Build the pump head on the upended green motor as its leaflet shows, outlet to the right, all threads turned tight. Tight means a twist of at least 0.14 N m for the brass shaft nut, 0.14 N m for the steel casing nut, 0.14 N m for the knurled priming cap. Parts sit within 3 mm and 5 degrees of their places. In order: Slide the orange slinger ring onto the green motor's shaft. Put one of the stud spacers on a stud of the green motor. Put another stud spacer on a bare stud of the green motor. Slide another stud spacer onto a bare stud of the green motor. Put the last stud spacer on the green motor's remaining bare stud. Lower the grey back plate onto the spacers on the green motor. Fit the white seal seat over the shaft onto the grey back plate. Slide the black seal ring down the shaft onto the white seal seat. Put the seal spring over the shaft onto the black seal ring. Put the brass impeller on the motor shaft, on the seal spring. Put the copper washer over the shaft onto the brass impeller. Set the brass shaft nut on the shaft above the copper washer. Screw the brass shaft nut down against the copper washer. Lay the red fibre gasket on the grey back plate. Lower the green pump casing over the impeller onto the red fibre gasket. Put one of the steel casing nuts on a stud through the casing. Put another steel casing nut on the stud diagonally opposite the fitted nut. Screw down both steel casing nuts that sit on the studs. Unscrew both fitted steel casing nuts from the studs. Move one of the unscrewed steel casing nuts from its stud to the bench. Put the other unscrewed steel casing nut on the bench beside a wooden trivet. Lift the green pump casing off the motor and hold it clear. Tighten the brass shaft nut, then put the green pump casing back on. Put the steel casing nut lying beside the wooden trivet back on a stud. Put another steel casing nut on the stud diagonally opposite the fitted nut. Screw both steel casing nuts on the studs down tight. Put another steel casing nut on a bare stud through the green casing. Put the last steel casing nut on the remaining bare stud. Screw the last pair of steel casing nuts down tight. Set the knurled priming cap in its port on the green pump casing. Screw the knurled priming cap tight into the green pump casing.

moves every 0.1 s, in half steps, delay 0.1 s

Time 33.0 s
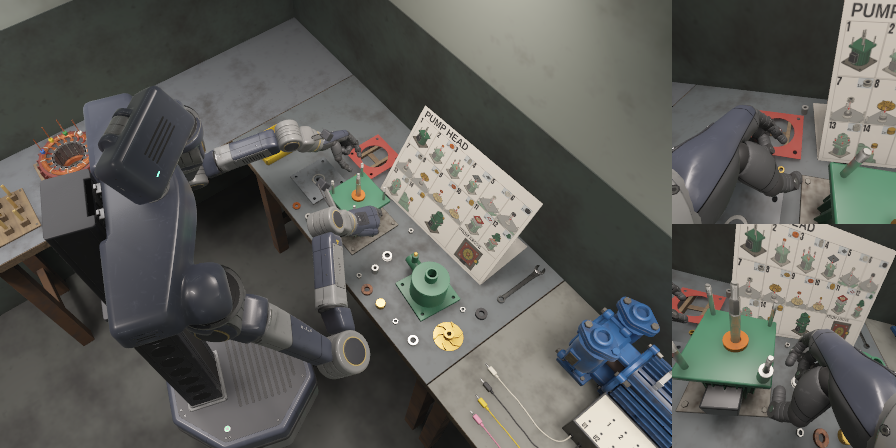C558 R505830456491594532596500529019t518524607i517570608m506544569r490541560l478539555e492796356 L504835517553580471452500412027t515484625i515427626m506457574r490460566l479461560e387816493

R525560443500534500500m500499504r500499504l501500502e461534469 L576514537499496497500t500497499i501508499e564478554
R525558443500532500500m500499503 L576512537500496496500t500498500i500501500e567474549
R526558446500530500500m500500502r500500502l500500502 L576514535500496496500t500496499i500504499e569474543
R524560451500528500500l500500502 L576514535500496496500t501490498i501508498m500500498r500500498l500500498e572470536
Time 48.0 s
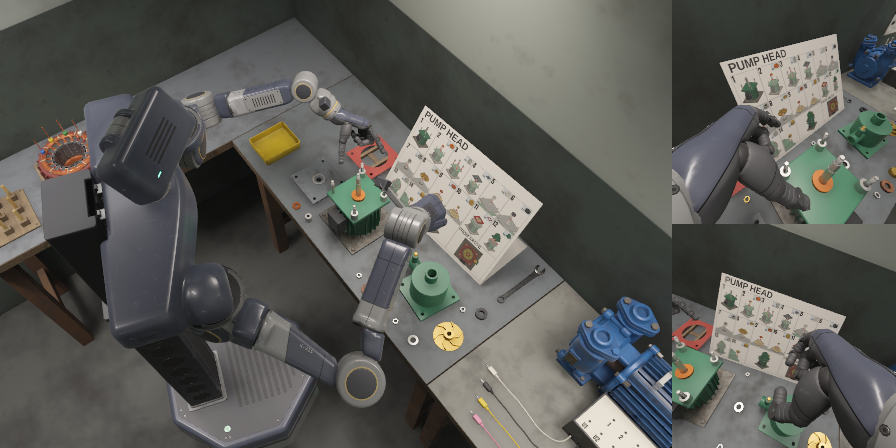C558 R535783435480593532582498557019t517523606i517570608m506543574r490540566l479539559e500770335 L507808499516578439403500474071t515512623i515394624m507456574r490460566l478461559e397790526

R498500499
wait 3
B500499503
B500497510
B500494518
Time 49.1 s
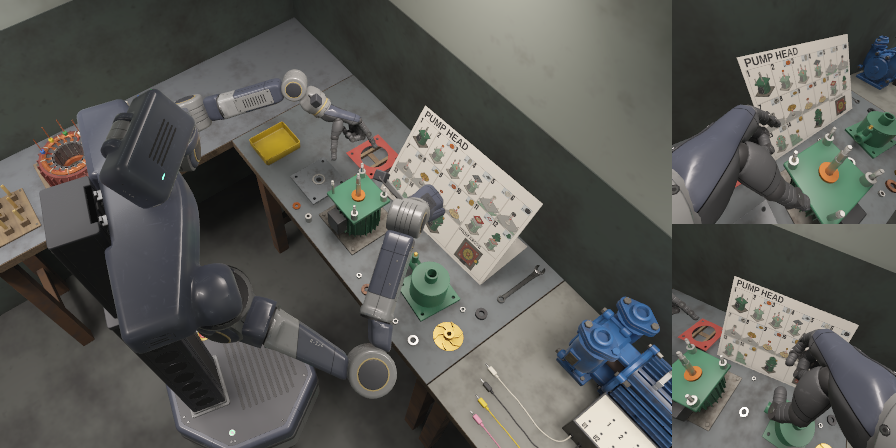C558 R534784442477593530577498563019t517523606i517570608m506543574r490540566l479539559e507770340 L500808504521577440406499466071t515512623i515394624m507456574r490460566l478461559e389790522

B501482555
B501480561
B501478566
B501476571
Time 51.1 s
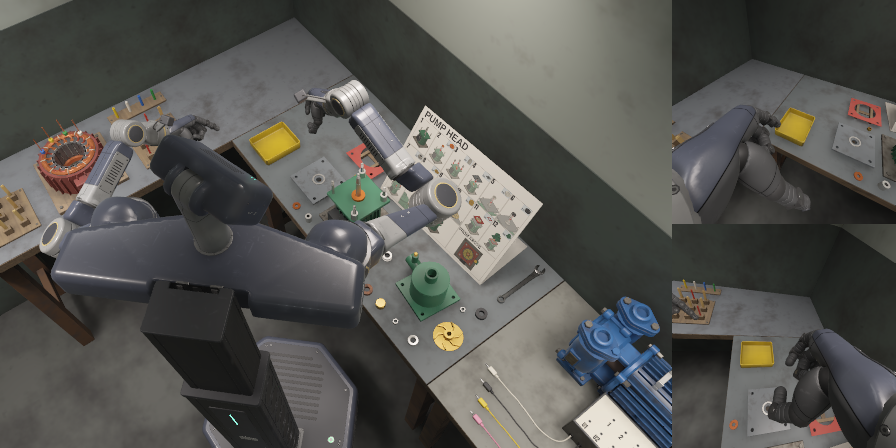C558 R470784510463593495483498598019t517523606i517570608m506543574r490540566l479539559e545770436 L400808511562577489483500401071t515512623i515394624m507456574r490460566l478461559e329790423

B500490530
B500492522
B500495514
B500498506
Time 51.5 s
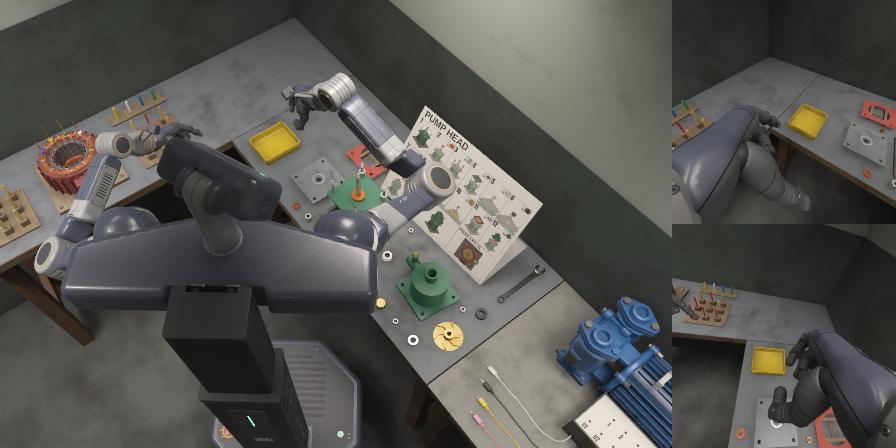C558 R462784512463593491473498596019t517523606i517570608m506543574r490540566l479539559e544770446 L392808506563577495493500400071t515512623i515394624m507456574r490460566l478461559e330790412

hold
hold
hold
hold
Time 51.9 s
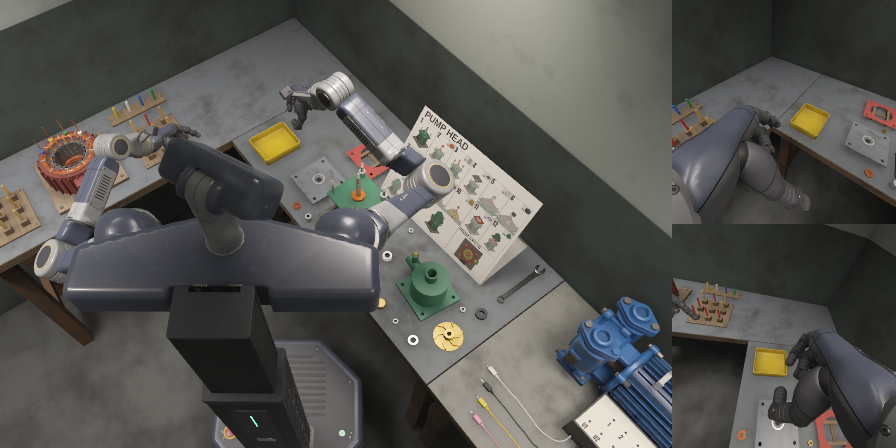C558 R461784512464593491472498596019t517523606i517570608m506543574r490540566l479539559e543770447 L391808506563577496494500400071t515512623i515394624m507456574r490460566l478461559e330790411

hold
L525512491501498503500t500490502i500510502
L551528482500498506500t500484501i500517499
L565538477501496509500t500484497i500516496
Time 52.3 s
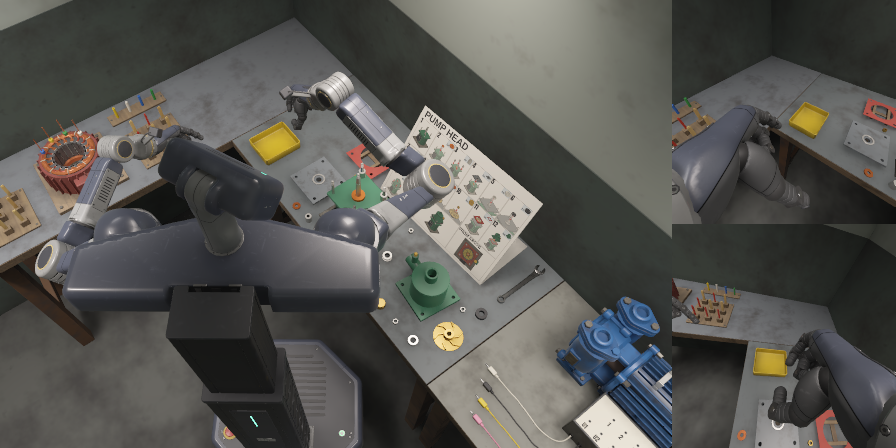C558 R461784512464593491472498596019t517523606i517570608m506543574r490540566l479539559e543770447 L394810505562578496494499400062t515506624i515401625m507456574r490460566l478461559e330791411

L573542475501496509500t500488491i500513487
L578542473501496509500t501488484i501512485e521522513
L579544471500496511500t501491486i501510489e526524517
L578544473501496509500t501488491i501510495e534530518
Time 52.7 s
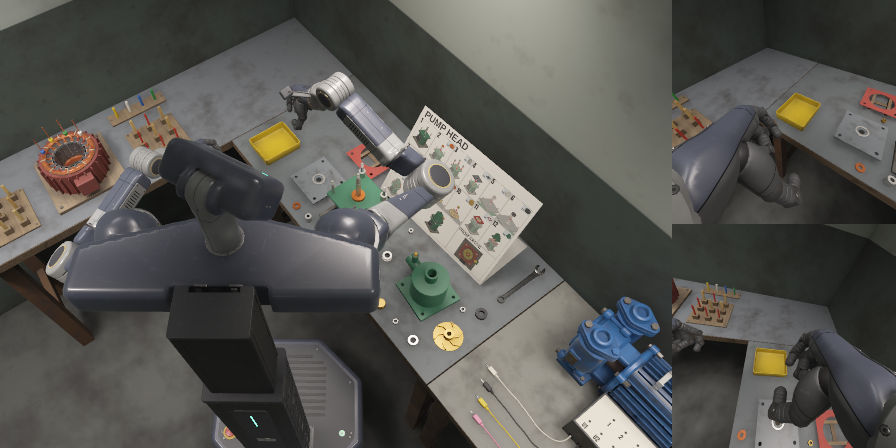C558 R461784512464593491472498596019t517523606i517570608m506543574r490540566l479539559e543770447 L410819500557582498497499400032t516487612i516422610m507456574r490460566l478461559e334796412

L578544473501496509500t499498499i500500499
L578544473500496511500t501493498i501504498m500500498r500499498l501500498
L578544473500496511500t500497499i500503500m499500500r500499500l501500500
L575546474501496509500t501497499r500500501
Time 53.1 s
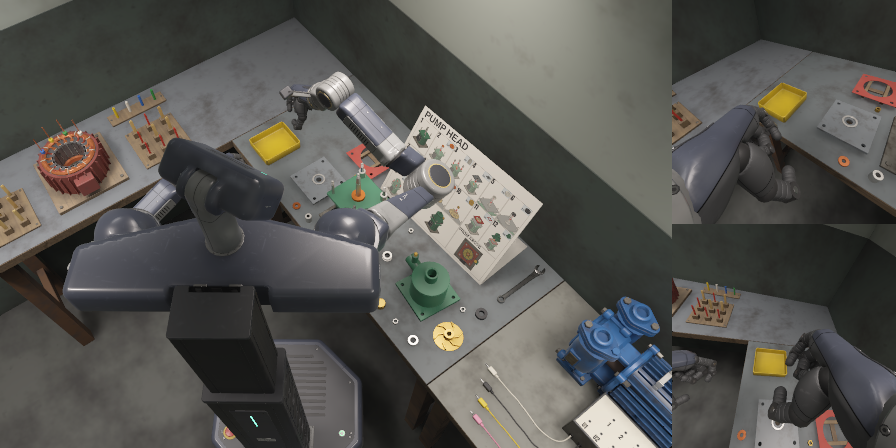C558 R461784512464593491472498596019t517523606i517570608m506543574r490540566l479539559e543770447 L427829495550586499500499400021t516478606i517428607m507456573r490459565l479461558e343803416

L575546474501494509500t500499500i500501501m500500501r500500501e556534516
L575546474502494512500i500503499e558528521
L575544474502496512500t500496499i501506498m500500497r500500497l500500498
L575544474501496509500t500500501i500499500m500501500r500501500l500501500
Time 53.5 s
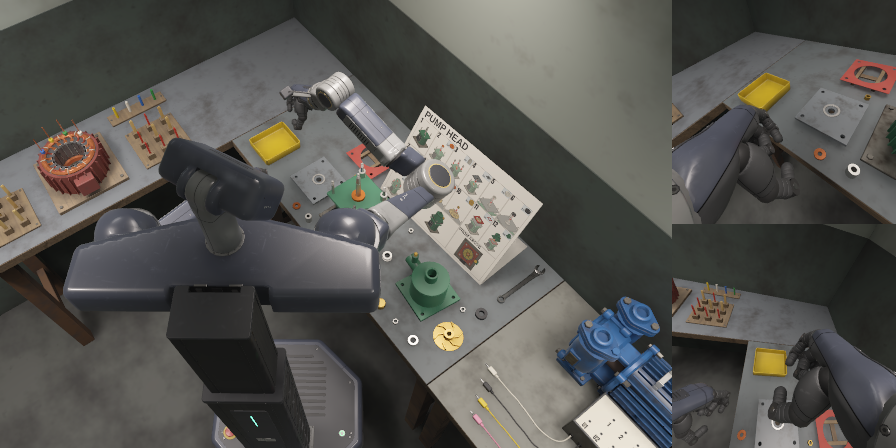C558 R461784512464593491472498596019t517523606i517570608m506543574r490540566l479539559e543770447 L443840490544590501504499400017t517476606i517432607m506456574r490460566l479461559e355811419

L576544473501496509500t500501501m500500501r500500501l500500501
L575544474501496509500r500500501e562512529
L573542475501496509500e557504534
L560534481501496507500e551500529
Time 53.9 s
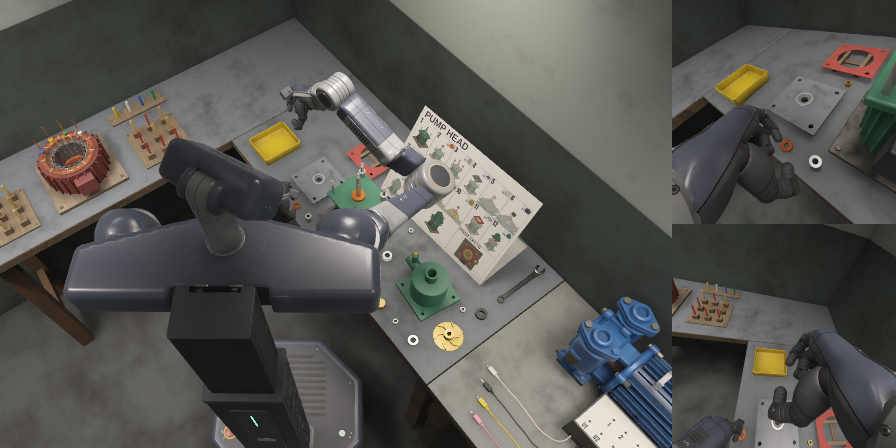C558 R461784512464593491472498596019t517523606i517570608m506543574r490540566l479539559e543770447 L460850484537593502507500400018t517476607i517430607m506456574r490460566l479461560e369815424

L544526483500496504500e539498522
L522512489501498503500e521498513
L506502496
hold
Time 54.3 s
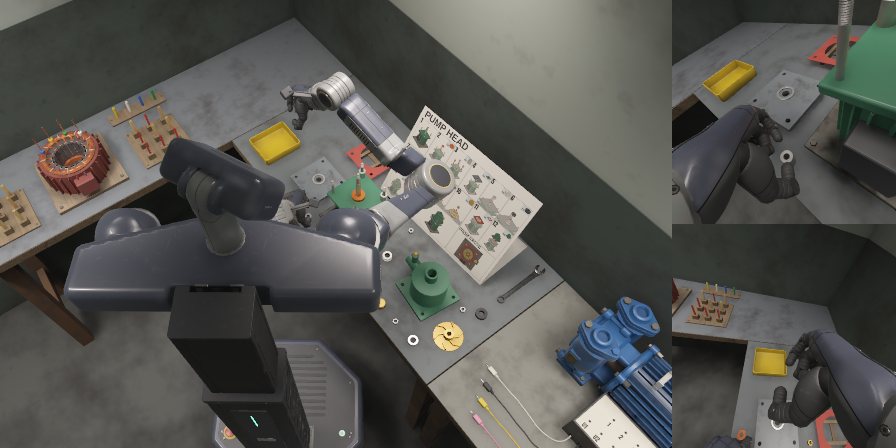C558 R461784512463593491472498596019t517523606i517570608m506543574r490540566l479539559e543770447 L467854482534594503509500400018t516476607i517430607m506456574r490460566l479461560e377815429

hold
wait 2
L497500497
hold
L496500498
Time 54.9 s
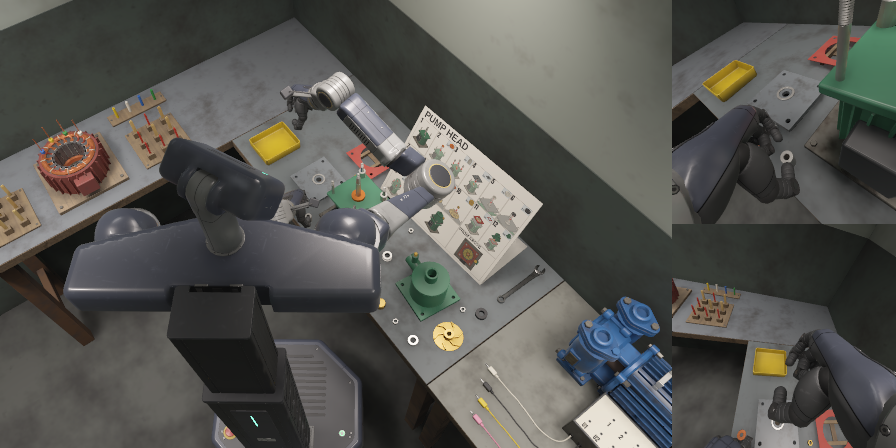C558 R461784512463593491472498596019t517523606i517570608m506543574r490540566l479539559e543770447 L467855482534594503509500400018t516476607i517430607m506456574r490460566l479461560e377815428

hold
hold
hold
L501516498
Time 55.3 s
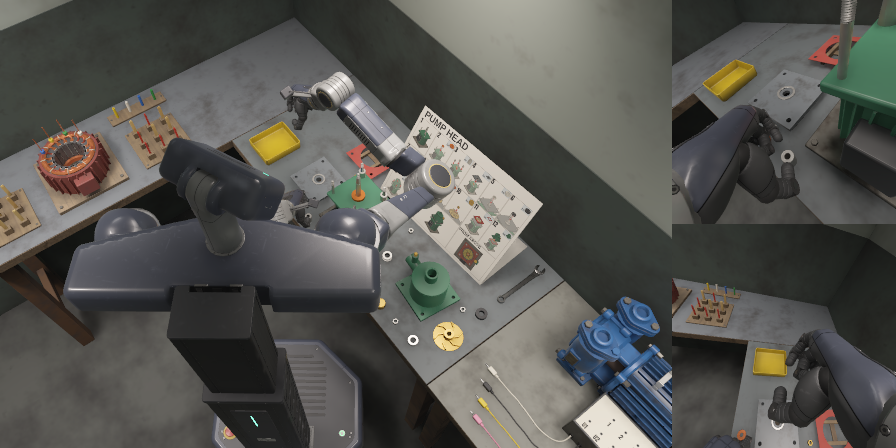C558 R461784512463593491472498596019t517523606i517570608m506543574r490540566l479539559e543770447 L467855482534594503509500400018t516476607i517430607m506456574r490460566l479461560e377815428

L501532498t501496499i500504500
L502532496t501495500
L499524497500500500500i501505500
L499512497i500505500
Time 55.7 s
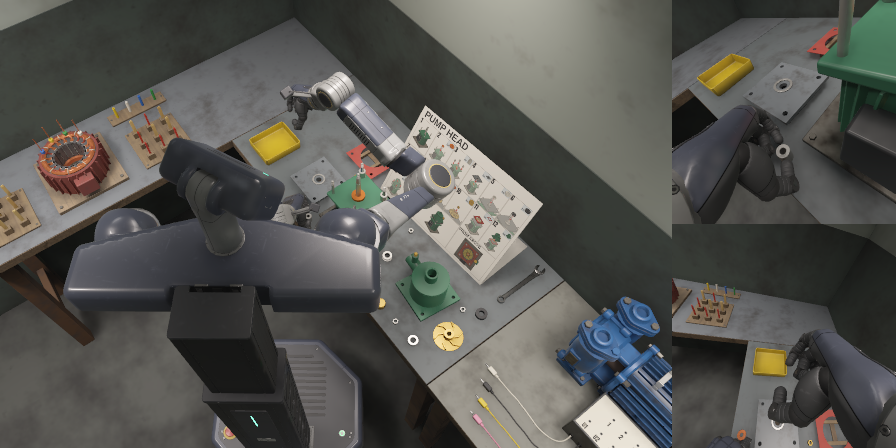C558 R461784512463593491472498596019t517523606i517570608m506543574r490540566l479539559e543770447 L467860482534594503509500400012t517473606i517433607m506456574r490460566l479461560e378816427

L498504499t500499500i500505500
Lt500498499i500505500
Lt500497500i501505500
Lt500496500i500501500
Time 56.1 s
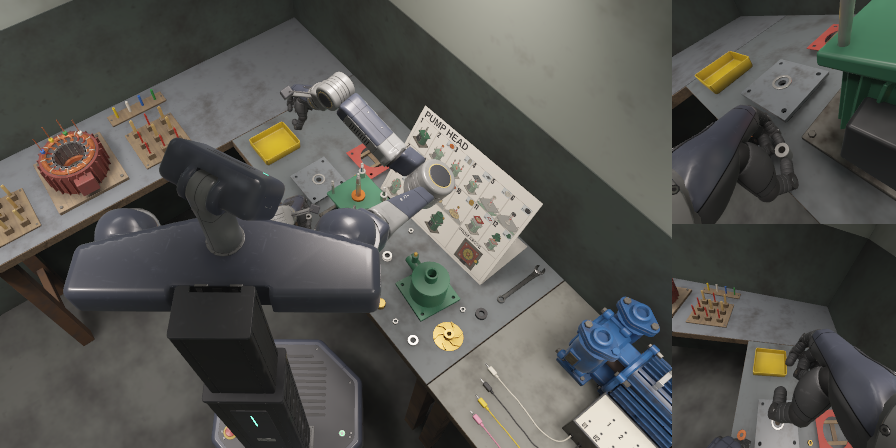C558 R461784512463593491472498596019t517523606i517570608m506543574r490540566l479539559e543770447 L467862482534594503509500400008t517470606i518439608m506456574r490460566l479461560e378816426

Lt500498499i500502499m500500499r500500499l500500499
Lt501495497i501506497m500500497r500500497l500500497
Rt500498504i499504506 Lt501492496i502509495
Rt501489514i498514515 Lm500500497r500500497l501499497
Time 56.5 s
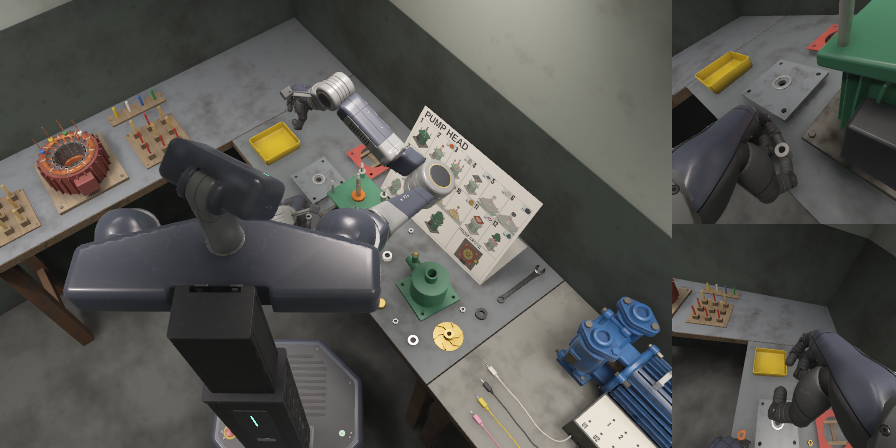C558 R461784512463593491472498596019t517523606i517570608m506543574r490540566l479539559e543770447 L467862482534594503509500400006t518469606i518439608m506456572r490460564l479461558e378816426

Rt502476517i498527515 Lt501491496i502511495m500500497r500500497
Rt498470511i500528507 L499498497m500500497r500500497l501499498
Rt498477503 Lm500500497r500500497l500500498
Rt498489499i501507499
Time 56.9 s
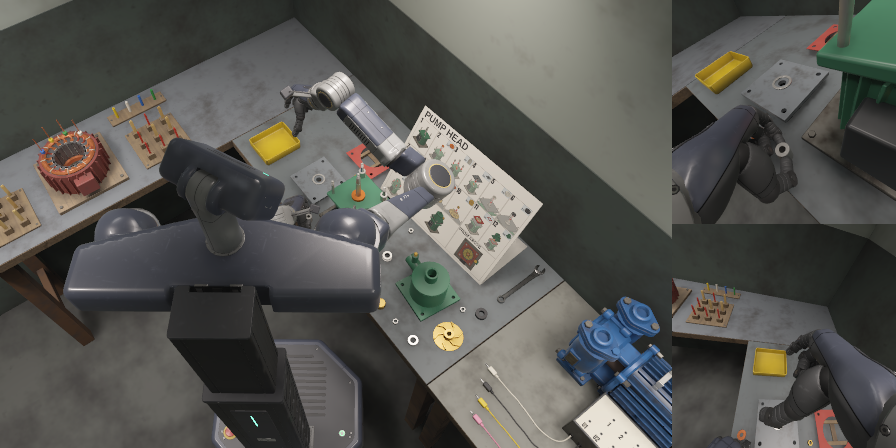C558 R461784512463593491472498596063t517495624i515602624m506543574r490540566l479539559e543770447 L467862482534594503509500400005t518469607i518439608m506456569r490460561l479460555e378816426

Rt499496499 Lm500500497r500499497l500500498
hold
Lm500500497r500499498l500499498
hold
hold
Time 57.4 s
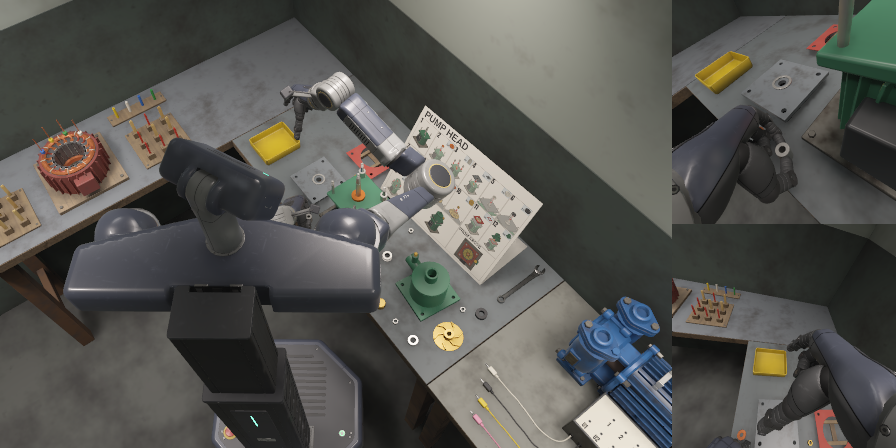C558 R461784512463593491472498596072t515488623i515605624m506543574r490540566l479539559e543770447 L467862482534594503509500400005t518469607i518439608m506456564r490459557l478459551e378816426

Lm500499499r499499499l500499499
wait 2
L498462499r500498499
L498422499e497486529
L498398499e501478541
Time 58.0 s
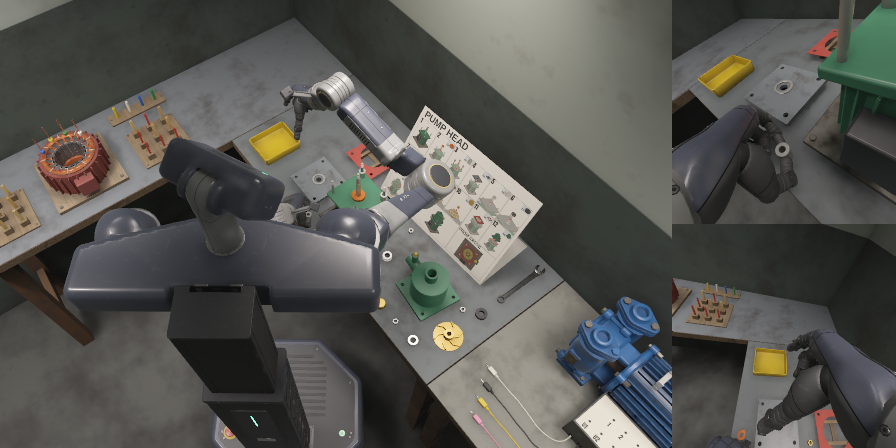C558 R461784512463593491472498596072t515488623i515605624m506543574r490540566l479539559e543770447 L467854482534594503509500400006t518468607i518440608m506455563r490457556l478458551e377815429

L503390499500502500500e506474548
L512386498498506499500e516466556
L522388500500512500500e524458564
L540396503500522500500e532450569
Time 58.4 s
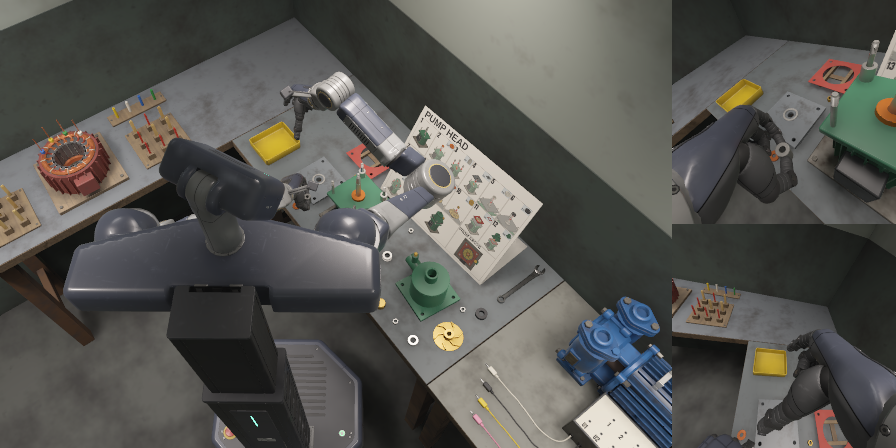C558 R461784512463593491472498596072t515488623i515605624m506543574r490540566l479539559e543770447 L469833482535594502506500400006t518468607i518440608m506455563r490457555l478458551e379811437

L554406505500530500500e539444570
L565418505500534500500e542442562
L568432504500536500500
L547470502500526500500
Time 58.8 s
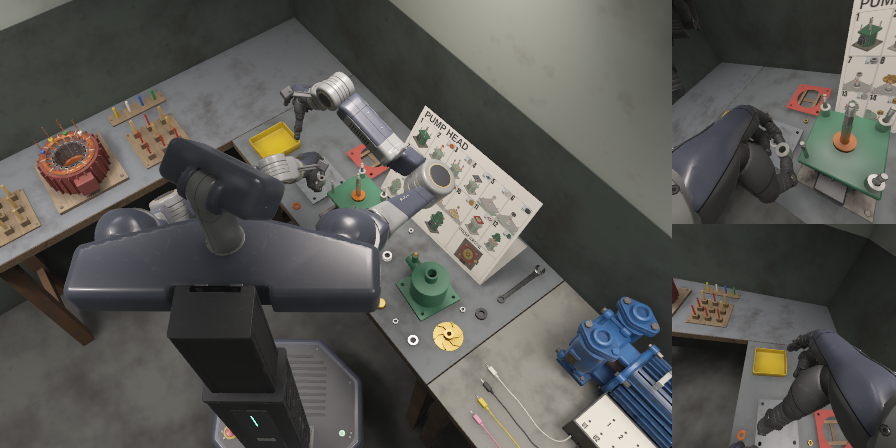C558 R461784512463593491472498596072t515488623i515605624m506543574r490540566l479539559e543770447 L481813483533594494483500401006t518468607i518440608m506455563r490457555l478458551e387799451

L523506501501514498500
L506516500
hold
hold
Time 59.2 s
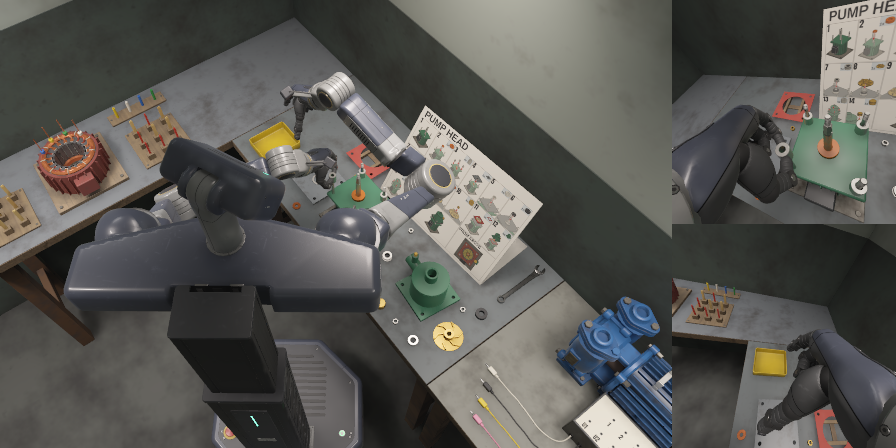C558 R461784512463593491472498596072t515488623i515605624m506543574r490540566l479539559e543770447 L487813484533594491474500404006t518468607i518440608m506455563r490457555l478458551e390796454

hold
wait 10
L498500499503500499500
L498504499504500500500
L498510499
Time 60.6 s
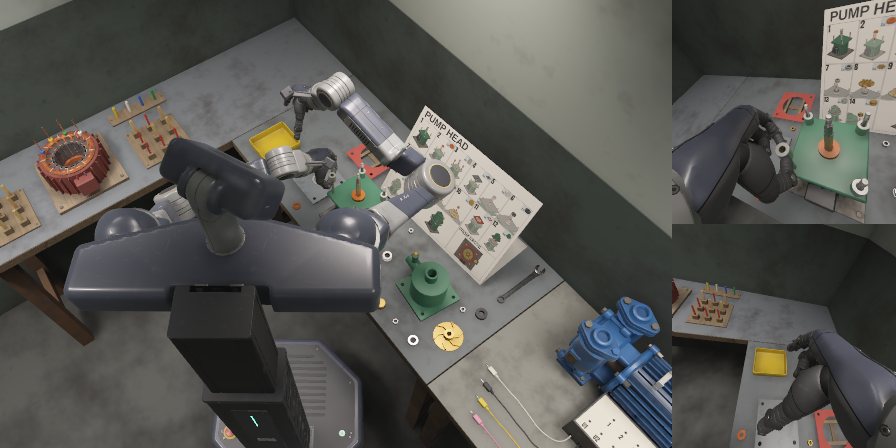C558 R461784512463593491472498596072t515488623i515605624m506543574r490540566l479539559e543770447 L487814484533594492474501403006t518468607i518440608m506455563r490457555l478458551e390797453

L498516499
L498526499
L498532499
L497538497
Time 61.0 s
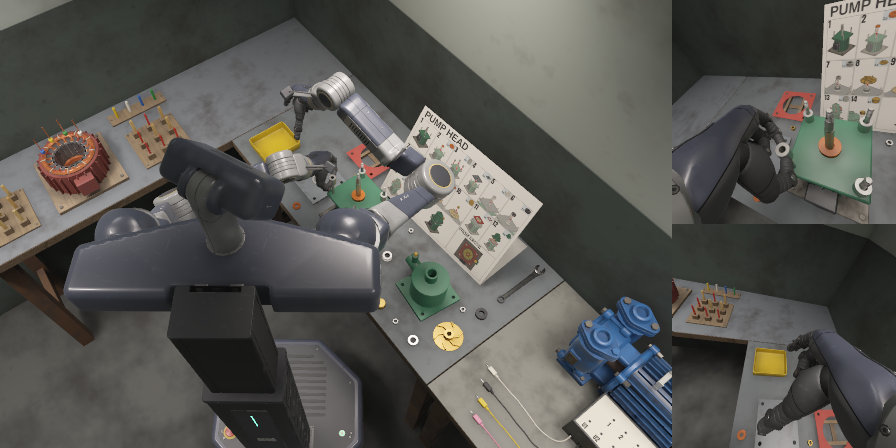C558 R461784512463593491472498596072t515488623i515605624m506543574r490540566l479539559e543770447 L487817484533594493474502403006t518468607i518440608m506455563r490457555l478458551e389798452

L497540497e490514487
L499540497e490512487
L499536497e494512489
L498522499
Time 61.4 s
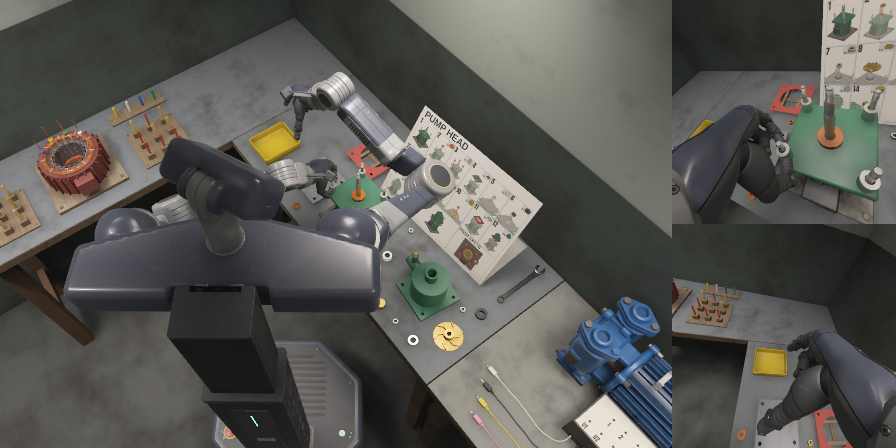C558 R461784512463593491472498596072t515488623i515605624m506543574r490540566l479539559e543770447 L487826484533594493474502403006t518468607i518440608m506455563r490457555l478458551e388801449

hold
hold
hold
L499498497
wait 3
Lt501492496i502510494
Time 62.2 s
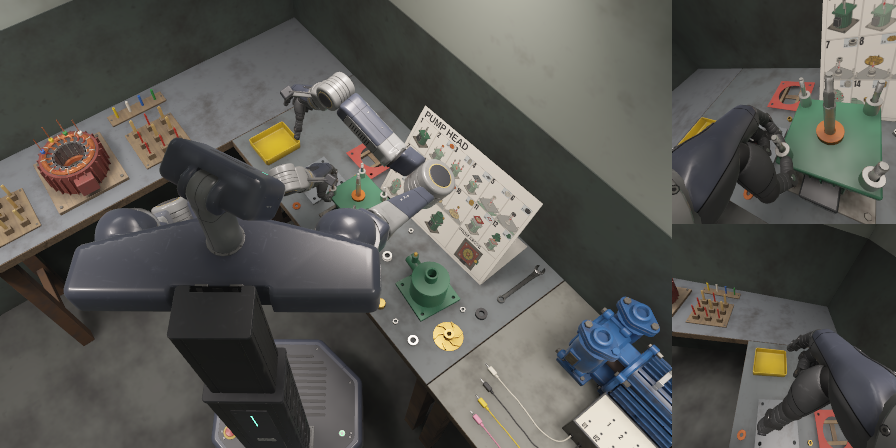C558 R461784512463593491472498596072t515488623i515605624m506543574r490540566l479539559e543770447 L487829484533594493474502403006t518468607i518440609m506455563r490457555l478458551e387803448

Lt500497499i500505498
Lt500501500i499500500
Lt500502500i500498500
Lt500503500i500497500
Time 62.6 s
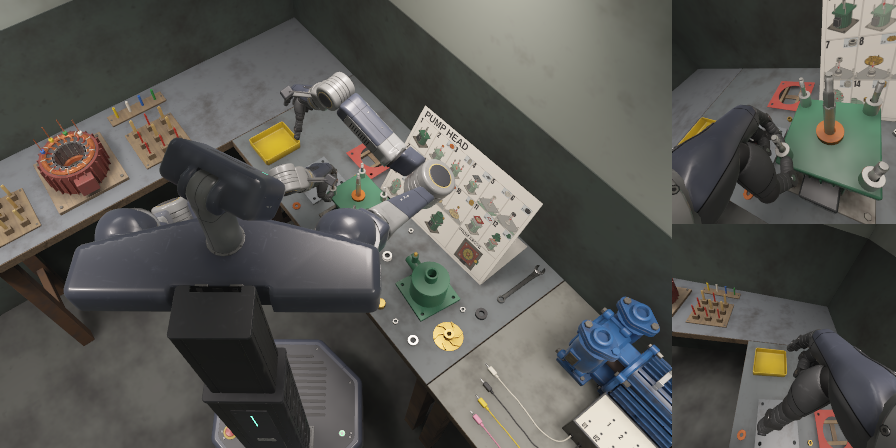C558 R461784512463593491472498596072t515488623i515605624m506543574r490540566l479539559e543770447 L487829484533594493474502403007t518469607i518439609m506455563r490457555l478458551e387803448

Lt500504500i500496500
Lt499507500i499492499m500501504r500501502l500501501
Lt499504499m500500506r500502506l501503503
Lm500500506r500501504l501502506
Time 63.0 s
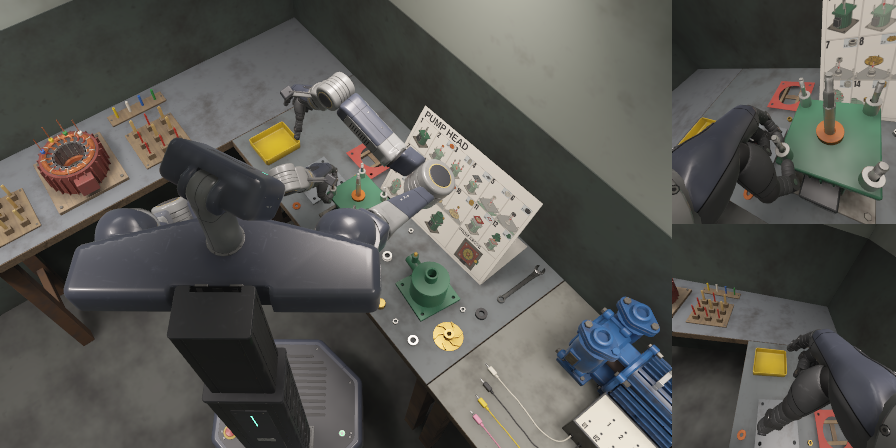C558 R461784512463593491472498596072t515488623i515605624m506543574r490540566l479539559e543770447 L487829484533594493474502403015t518474607i518434608m506456564r490457556l478458551e387803448

Lm500500506r500503504l501501504
Lm500501505r500502504
Ll500500502
Lm500500502r500500502
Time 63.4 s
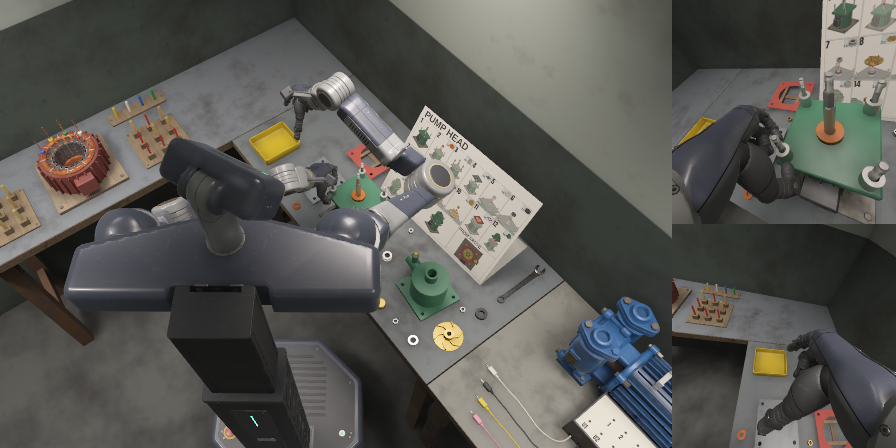C558 R461784512463593491472498596072t515488623i515605624m506543574r490540566l479539559e543770447 L487829484533594493474502403018t517476606i517429608m506457573r490461563l479460556e387803448

L480494502501494498500i500501500r500500502l500500502
L455490510501486498500l500500502
L429496516500476496500
L407506521500468496500r500499501e448530453
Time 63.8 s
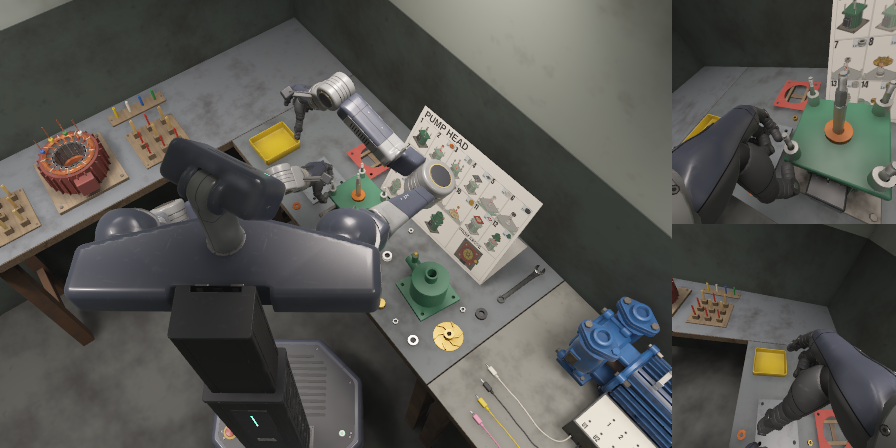C558 R461784512463593491472498596072t515488623i515605624m506543574r490540566l479539559e543770447 L482828485534594495479502402018t517476606i517430608m506456574r490461565l478460559e385804446

L395514524500464496500e445532443
L395516524502464496500e452532437
L409514521502468496500e463528442
L428510518502476496500e476520453
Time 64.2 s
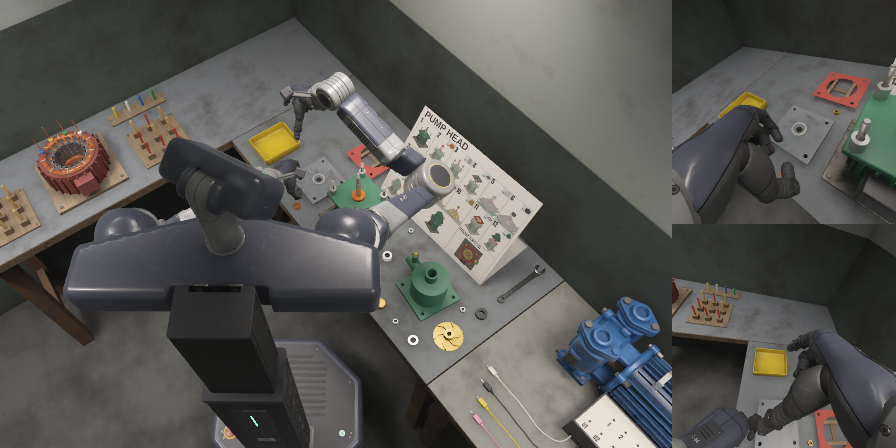C558 R461784512463593491472498596072t515488623i515605624m506543574r490540566l479539559e543770447 L461831491538592504504503400018t517476606i517430608m506456574r490460566l478460559e374811434

L455506510501486498500
L482502501500494500500
hold
L501500498
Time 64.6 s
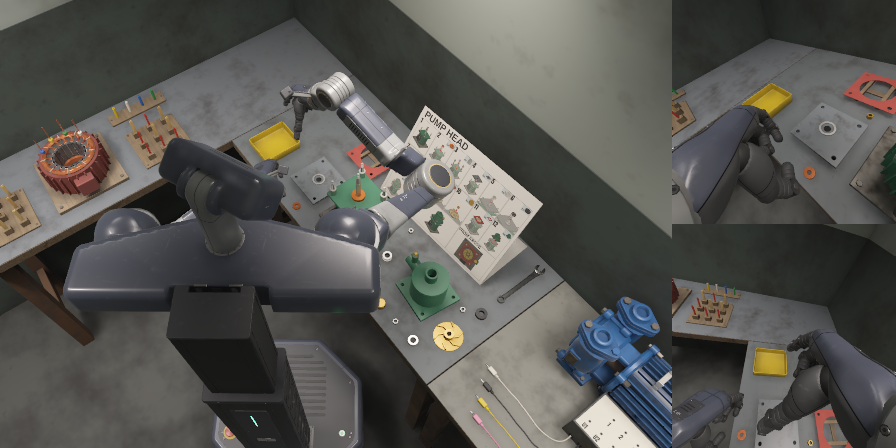C558 R461784512463593491472498596072t515488623i515605624m506543574r490540566l479539559e543770447 L451832494539591509517503401018t517476606i517430608m506456574r490460566l478460559e370814426

hold
Lt500500501i500499501
Lt501503506i499494507
Lt501514515i497483515
Lt499526516i498472514
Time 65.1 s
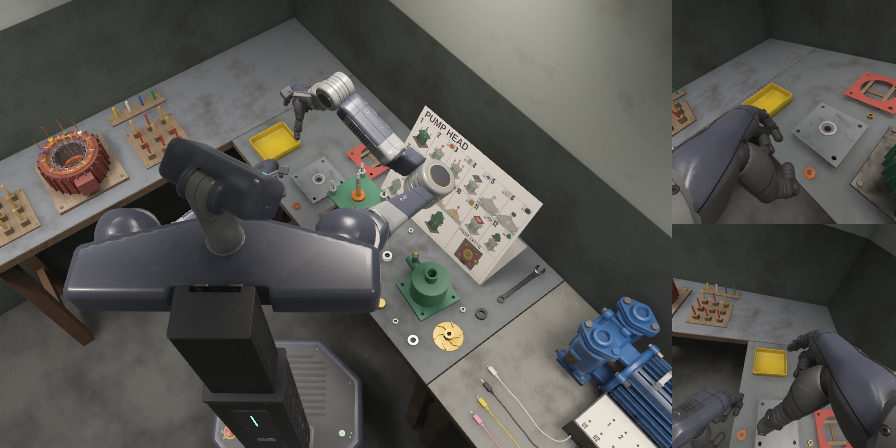C558 R461784512463593491472498596072t515488623i515605624m506543574r490540566l479539559e543770447 L451832494539592509517503401020t517477608i517428611m506456574r490460566l478460559e370814426

Lt498530509i500474507
Lt499520502
Lt499509499i501495499
Lt499504499
